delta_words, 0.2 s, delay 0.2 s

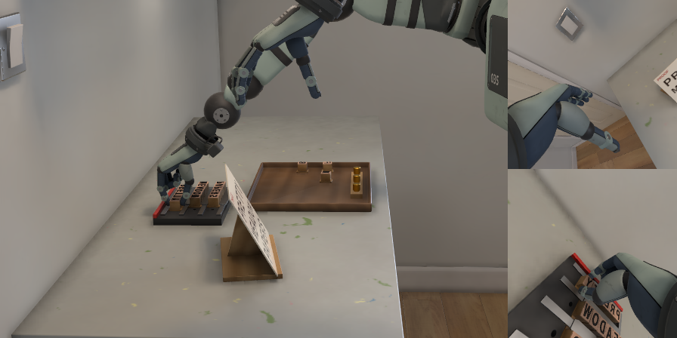R -171 507 1569, -1 100 1, -99 -1 11, 7, tips 13 26 104, 13 53 105, 6 38 53, -8 35 47. L 24 211 1097, 0 100 0, 100 0 9, 81, tips 13 10 103, 18 -89 104, 3 -89 105, -11 -90 102. Base. Camera 540, -1 28 96, 100 4 0

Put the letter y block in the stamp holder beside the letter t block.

R left 1 tipaway 0 close 1t500499500i500501500m500500501r500499500 L right 0 tipaway 0 B500500500
